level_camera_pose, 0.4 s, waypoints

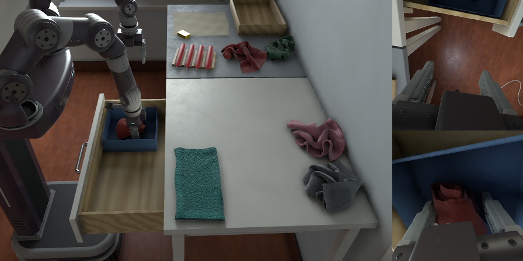R -218 976 1077, -1 96 27, 6 27 -96, 81. L -241 780 1274, -2 100 -1, -100 -2 -3, 80. Base. Camera 1015, 1 67 74, 100 -2 0
R445744519499596527506527404081 L440695568498600499400498497080 B500500500

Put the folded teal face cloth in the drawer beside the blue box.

R446741515499598521506521402081
